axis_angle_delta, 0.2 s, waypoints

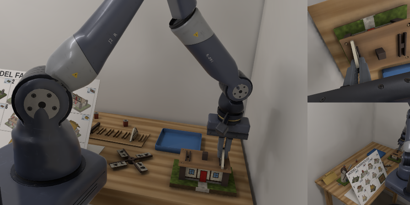R 362 -374 917, 18 3 -98, -15 99 0, 6. Base. Camera -396 -392 1305, 90 29 -32, 32 -94 6

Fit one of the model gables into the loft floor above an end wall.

position: 0.0 0.1 0.0; rotation: -0.66 0.74 0.14 0.2; gripper: 1.9
base: 0.0 0.0 0.0
